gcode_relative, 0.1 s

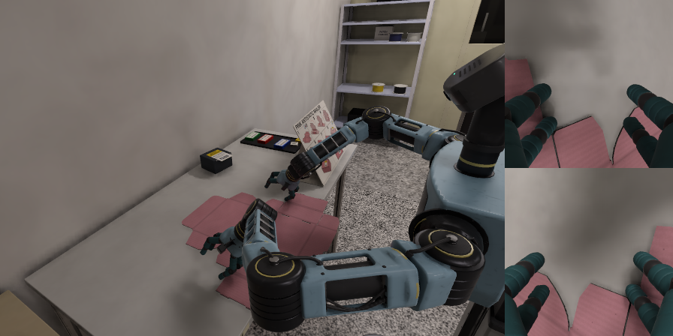R 619 -169 865, 57 -24 -78, -82 -25 -52, 83, tips 19 -50 131, 19 50 131, -19 46 131, -19 -50 131. L 583 258 862, 53 32 -78, 84 -13 52, 71, tips 19 44 131, 19 -43 131, -19 -41 131, -19 44 131. Base. Camera 124 676 1501, 52 -71 -48, -82 -57 -5

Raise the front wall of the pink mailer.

T1 G91 G1 X-1.0 Y1.2 Z-0.2
T1 M100 (middle) 0.0 1.0 0.0
T2 G91 G1 X-1.7 Y0.2 Z0.8 A0.0 B0.0 C0.0 S71.2
